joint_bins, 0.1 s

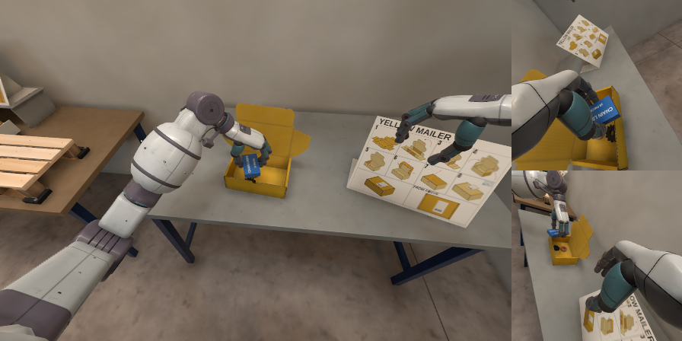R joints 48 92 -29 123 101 -46 -11, 555 -376 1155, 10 10 -99, 76 64 14, 64, tips 21 16 153, 30 100 155, 6 100 154. L joints 51 25 -29 106 64 -89 -35, 644 51 974, 5 0 -100, -19 98 -1, 49, tips 21 -23 153, 29 -92 154, 5 -93 154. Torso joints 525. Base. Head 3 49. Camera 159 5 1496, 65 4 -76, 6 -100 0

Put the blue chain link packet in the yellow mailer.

128 128 128 128 128 128 128 139 128 128 128 128 128 128 128 128 128 134 123 123 118 133 126 115 74 128 128 128 128 128 128 128 128 128 128 128 128 128 128 128
